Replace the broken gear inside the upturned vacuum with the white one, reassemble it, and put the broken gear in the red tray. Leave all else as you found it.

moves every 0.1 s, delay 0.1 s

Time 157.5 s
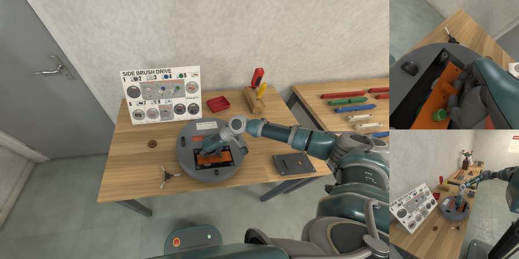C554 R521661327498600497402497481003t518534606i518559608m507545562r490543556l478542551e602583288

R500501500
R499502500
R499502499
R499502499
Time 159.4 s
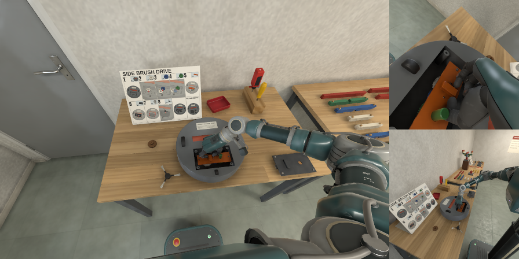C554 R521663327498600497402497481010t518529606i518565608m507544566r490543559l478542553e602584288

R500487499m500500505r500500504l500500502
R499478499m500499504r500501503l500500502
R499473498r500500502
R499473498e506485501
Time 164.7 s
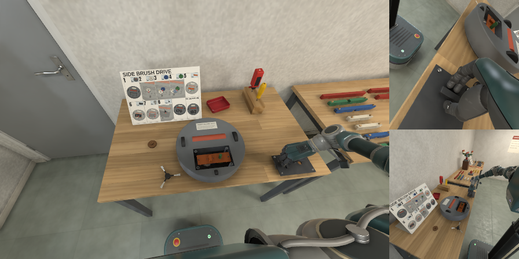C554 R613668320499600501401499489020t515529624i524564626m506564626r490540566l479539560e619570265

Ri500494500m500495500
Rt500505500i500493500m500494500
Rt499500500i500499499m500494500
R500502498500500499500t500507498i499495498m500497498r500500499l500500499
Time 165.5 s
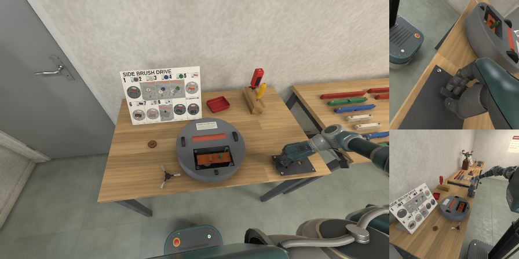C554 R613668320500600501401500489009t515533624i524558626m507558625r490540564l479539558e620570265

hold
Rr500500497
Rr500500497l500500498
hold
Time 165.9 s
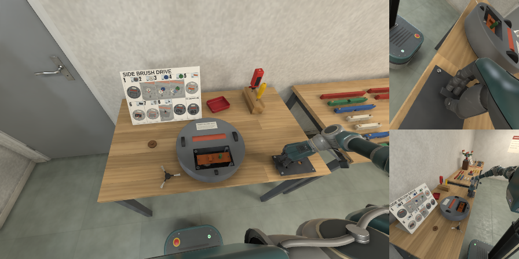C554 R613668320500600500401500489009t515533624i523557626m506557625r490540561l479540555e620570265

Ri499491496r500501497l500500498
R500499498
R500496498
R498490499r499501499l500501499
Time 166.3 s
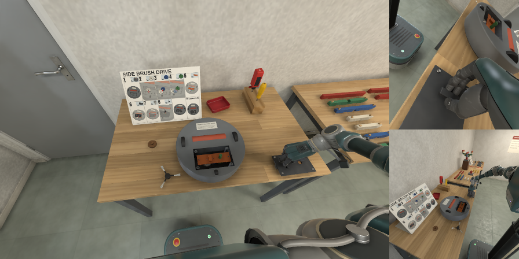C554 R613668320500600500401500489009t515533624i524557626m506558625r491541557l479540553e619570265

R495482499
R486478499
R474476500500500500500t502518494r500501499l500501499
R463476501
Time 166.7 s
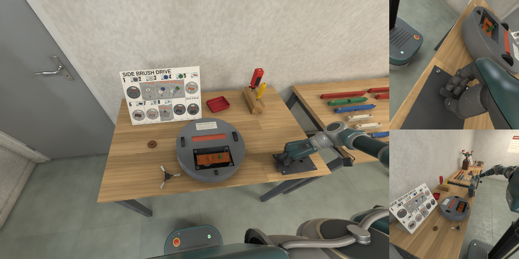C554 R610662320500600500401500489009t515533624i525557626m506558625r490542557l478541552e621566262

R456476500
R452476500
R451476500
R452478500
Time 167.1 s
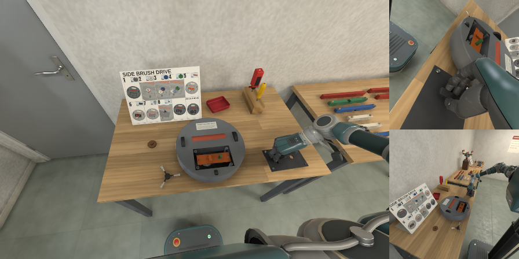C554 R593653321500600500401500489009t515533624i525557626m506558625r490542556l478542551e623561259

R451481500
R449486501
R447493500
R447497500e493509519
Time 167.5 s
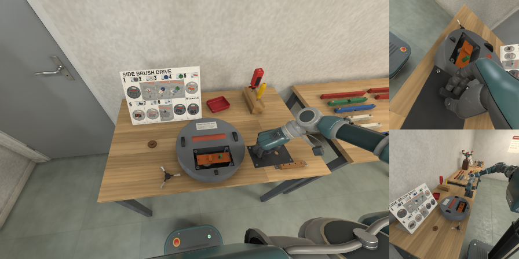C554 R572645322500600500401500489009t515533624i525557626m506558625r490542556l478542551e622561260

R446498500500500501500e491510522
R447498501e490514521
R447500499e487517523
R446499499500500500500
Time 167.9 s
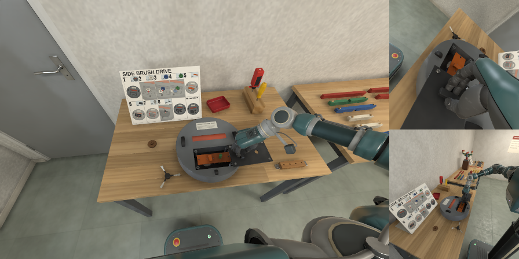C554 R550644322500600500401500489009t515533624i525557626m506558625r490542556l478542551e619566269

R446499500
R448500500
R451503500
R459505500t503518494i497490497
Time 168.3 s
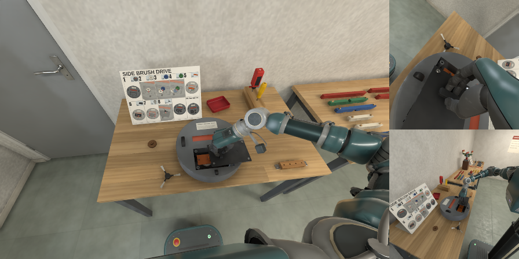C554 R527644323500600500401500489009t515533624i525557625m506558625r490542556l478542551e612573280

R472507499e485509516
R485506499e491504509
hold
R498500499
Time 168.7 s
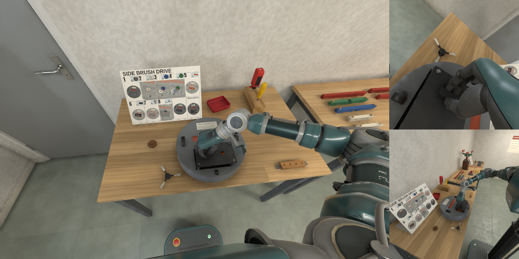C554 R515647323500600500401500489009t515533624i524557626m506557625r490542556l478542551e605577288

hold
R499499499
hold
R499501499498500499500
R498504499497501499500
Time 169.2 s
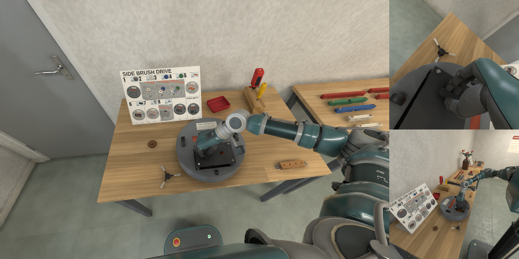C554 R514647323500600500401500489009t515533624i523557626m506557625r490542556l478542551e605578288

R498506499497501499500
R498506499
R499506499499500499500
R499507499
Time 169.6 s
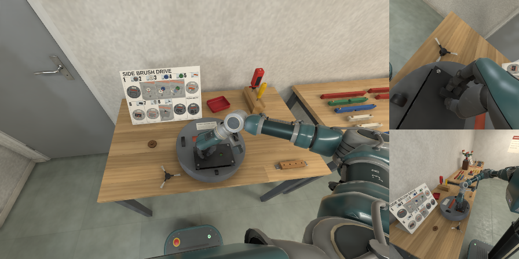C554 R514650323501600496401500490009t515533624i523557626m506557625r490542556l478542551e603579289

hold
hold
hold
R500501500
R501502501
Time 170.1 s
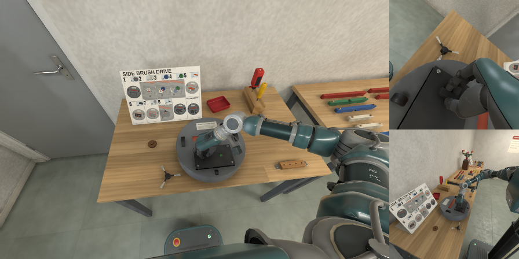C554 R514652323501600495401501490009t515533624i523557626m506557625r490542556l478542551e603580289

R500503500
R499503499
R499503499
R499502498
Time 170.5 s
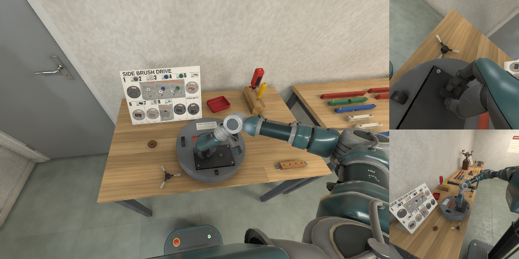C554 R514653324501600495401501490009t515533624i523557626m506557625r490542556l478542551e602581289

R498501497t503519494m500493498
R498501497
R498500498
R498500498
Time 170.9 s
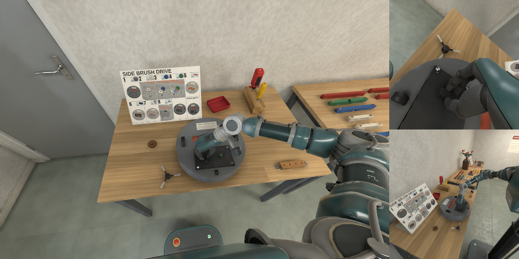C554 R514654323501600495401501490009t515533624i523557626m506558626r490542556l478542551e602581289

hold
R499500498
R499500498
R499501498
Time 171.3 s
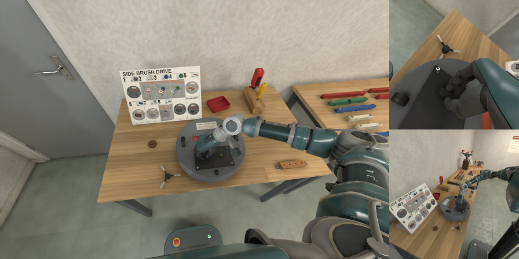C554 R514654323501600495401501490009t515533625i523557626m507557626r490542556l478542551e602581289

R499502498
R499503498
hold
R500502499
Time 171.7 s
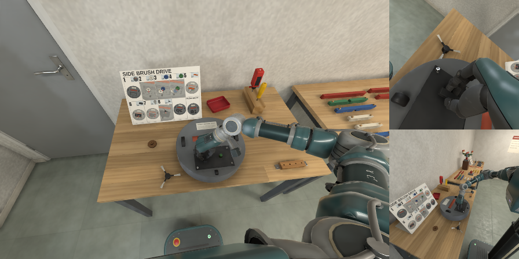C554 R514654323501600496401501490009t515533625i523556626m507557626r490542556l478542551e602581289

R500502500500500500500
R501502502
R502501503
R502500502
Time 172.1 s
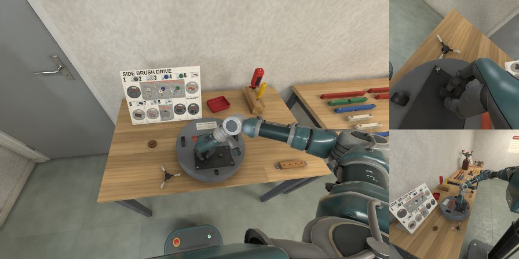C554 R514655324501600496401500490009t515533625i523557626m507557626r490542556l478542551e602582289

hold
hold
R499499501
R497499501
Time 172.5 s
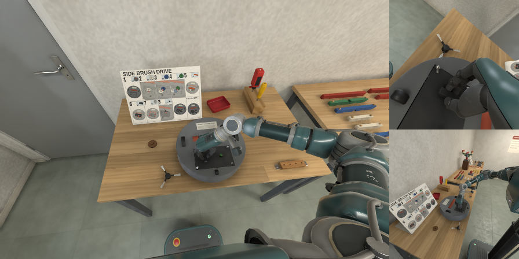C554 R515655324501600495401500490009t516534625i524557626m507558626r490542556l478542551e602582289

R498500500
R499500499
hold
hold
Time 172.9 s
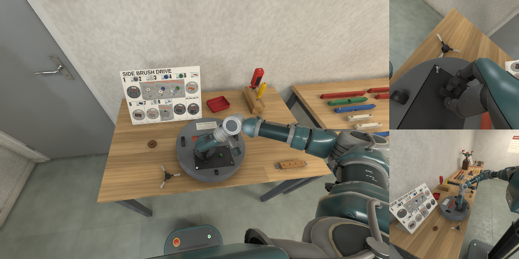C554 R514655324501600496401500490009t516534625i524557626m507557626r490542556l478542551e602582289

hold
R499500499
hold
hold
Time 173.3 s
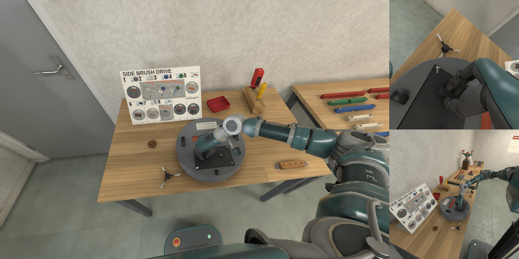C554 R514655324501600496401500490009t516533625i524557626m507557626r490542556l478542551e602582289

hold
hold
hold
R499498498
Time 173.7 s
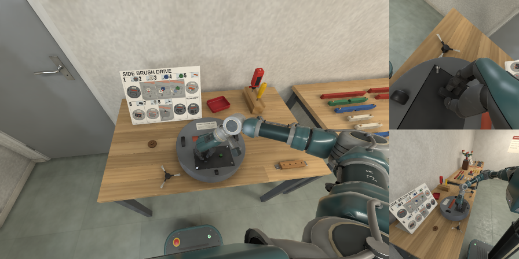C554 R514655324501600496401500490009t516533625i524557626m507557626r490542556l478542551e602582289

R500497498
R501497500
R501498501t501518493m499492496
R498499498
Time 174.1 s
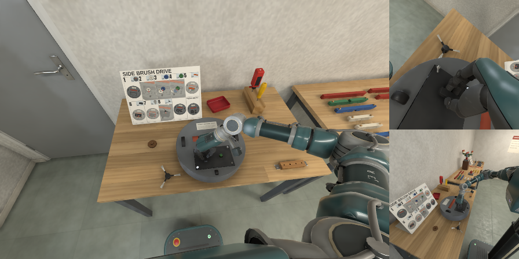C554 R514654324501600496401500490009t516534625i524557626m507558626r490542556l478542551e602581289

R496500495
R499500498
R502499503
R500499500
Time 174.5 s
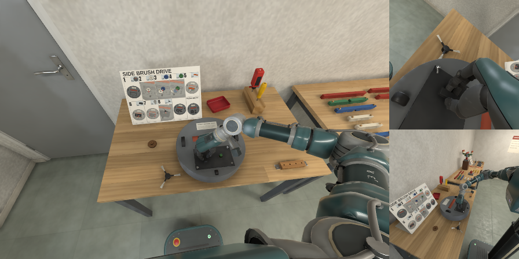C554 R514654323501600496400500490009t515533624i523557626m506557626r490542556l478542551e602581289

R497499496
R499500498
R502500502
R500499501
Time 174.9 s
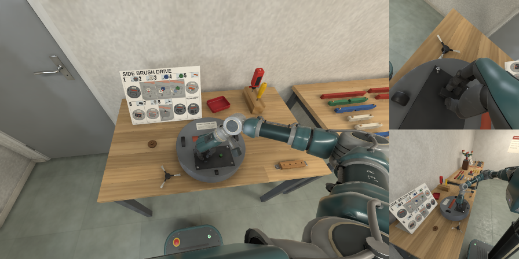C554 R514654323501600496400500490009t515533624i523557626m506557626r490542556l478542551e602581289

R497500496
hold
R498501497
R499502498
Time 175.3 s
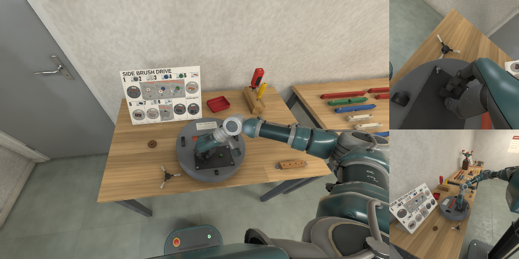C554 R514654323501600496400500490009t515533624i523557626m506558626r490542556l478542551e602582289

R499502498
R499501499
hold
R500500501
R501500502
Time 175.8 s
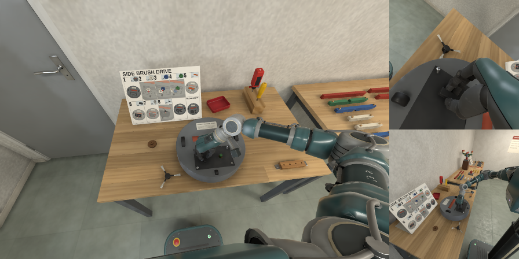C554 R514655323501600496400500490009t515533624i523557626m506557625r490542556l478542551e602582289

R501499503
R502499502
hold
hold
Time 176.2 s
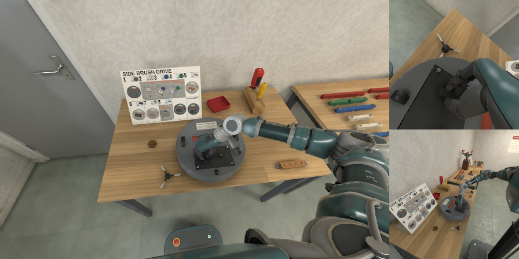C554 R514655324501600495401500490009t515533624i524557626m506557625r490542556l478542551e602582289

R499499501
R497499501
R498499500
R499500499
Re501497501
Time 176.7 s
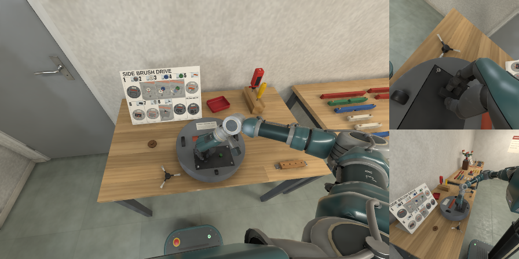C554 R514655324501600495401500490009t515533624i524557626m506557625r490542556l478542551e602582289

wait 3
Rt501509497i499495498m500496498
Rt500499500i500499500m500499500
Ri500501500m500501500
Rt500499500i500502500m500502500
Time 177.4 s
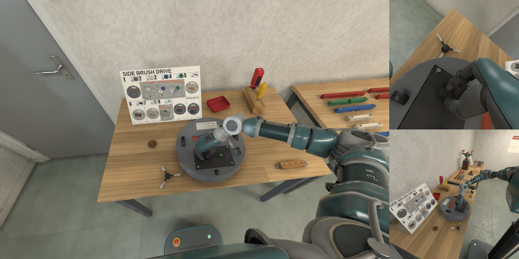C554 R514655324501600496400500490011t515531624i524557626m506558626r490542556l478542551e602581290

Rt500499500i500503500m500503500
Rt500498500i500503500m500503500
Rt500492500i500512499m500510500r500500503l501498502
Rt500493500i500513499m500511500r500499504l501498503
Rt500497500i500511499m500510500r500498507l501498506
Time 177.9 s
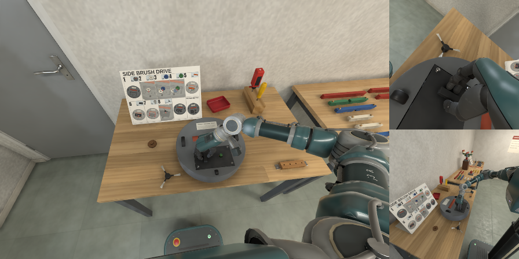C554 R514655324501600496400500490023t515527624i524565626m506565625r490542557l479541552e602581289

Ri500502500m500506500l500499505
R499496498i500498500r500500504l500499503
R499488498i500497500r500500502l500500502
R499480499i500498500m500497500r500500502l500500502
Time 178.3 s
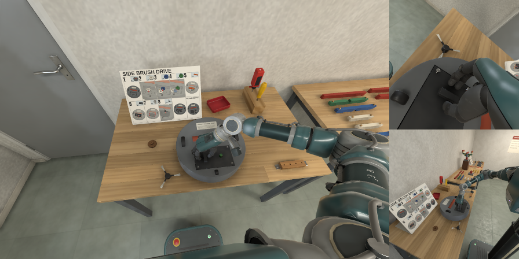C554 R514654323501600495400500490031t515525624i524570625m506573625r490541564l479539557e602581289

R499475499m500496500
R499475499r500500502
R499478499
R499485499
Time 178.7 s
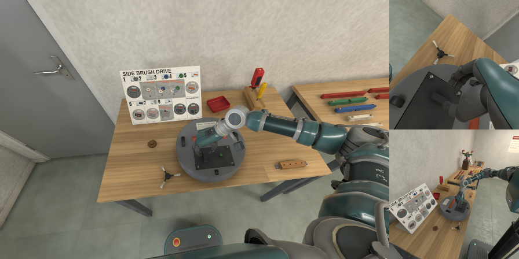C554 R514644324501600496400500490028t515525624i524569625m506569625r490541566l478539559e604577289

hold
R499498499
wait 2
Rt500499500i500502501
Rt499491501i500511502m500506501r500498505l501499501
Rt499478502i499520502m499518502r499499523l501498515
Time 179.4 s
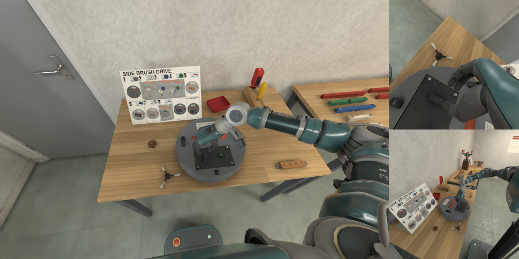C554 R514641324501600496400500490029t515525624i524569626m506569625r490541566l478539559e604576289

Rt500468499i498530499m498529501r496527550l499510538
Rt501471497i498526497m498526500r497561549l494542547
Rm498521498r498560530l492564528
Rt500492498i499506498r500542506
